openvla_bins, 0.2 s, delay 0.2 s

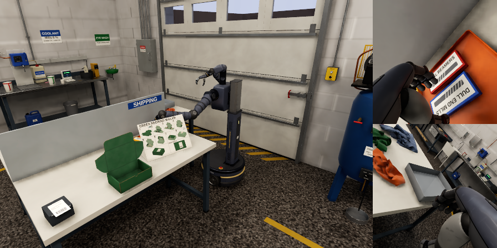R 175 -510 2875, -24 90 37, -97 -21 -11, 66, tips 15 6 124, 21 87 126, 4 87 125, -13 87 121, -27 88 110. L -317 74 2130, -17 97 18, 74 24 -63, 60, tips 15 -9 124, 21 -84 125, 4 -84 125, -13 -85 122, -27 -87 109. Base. Camera 1739, -2 -92 -38

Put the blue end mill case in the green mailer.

128 128 128 128 128 128 176 128 128 128 128 128 128 128 128 128 128 128 128 128 128 128 128 138 132 128 128 128 159 128 128 128 128 128 128 128 128 128 128 128 128 128 128 128 128 128 128
